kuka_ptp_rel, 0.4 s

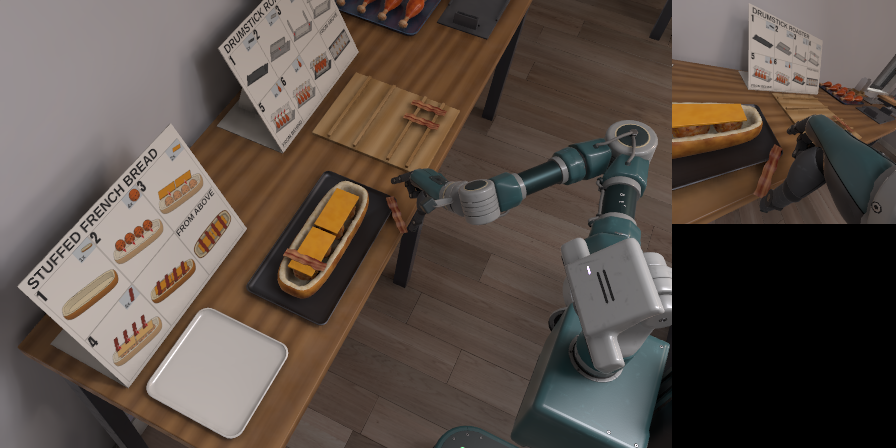R joints 119 86 -126 137 -148 73 -71, 477 -311 59, 39 10 -92, 72 -66 23, 72, tips 15 -12 123, 15 105 124, 7 43 74, -10 40 66, -21 39 59. Torso joints 596. Base. Camera 227 545 1212, 25 -52 -82, -88 -47 3

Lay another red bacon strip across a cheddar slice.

PTP_REL {A1 -0.32, A2 0.26, A3 -0.13, A4 -0.22, A5 -0.34, A6 -0.53, A7 -0.26}
